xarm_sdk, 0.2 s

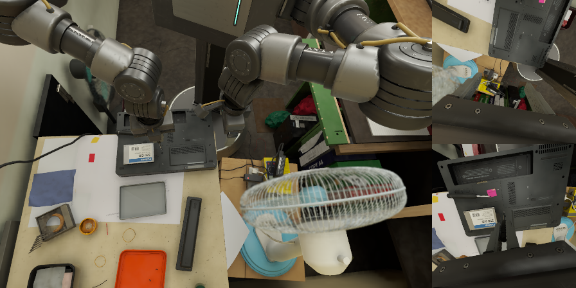R 449 -41 859, 0 0 -100, -51 86 0, 10. L 370 148 927, 0 -1 -100, -91 -42 0, 92. Base. Camera 681 157 1529, -38 -3 -92, -32 94 10
right.set_servo_cartesian([448.5, -40.9, 858.7, 179.9, 0.2, -149.3])
right.set_gripper_position(77)
left.set_servo_cartesian([370.2, 147.8, 927.4, 179.8, -0.4, -65.1])
left.set_gripper_position(713)
base.move(0.0, 0.0, 0.0)

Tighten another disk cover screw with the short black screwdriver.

right.set_servo_cartesian([448.6, -40.8, 858.5, 180.1, 0.2, -149.6])
right.set_gripper_position(0)
left.set_servo_cartesian([370.7, 147.7, 927.0, 179.8, -0.4, -65.1])
base.move(0.1, 0.0, 0.0)
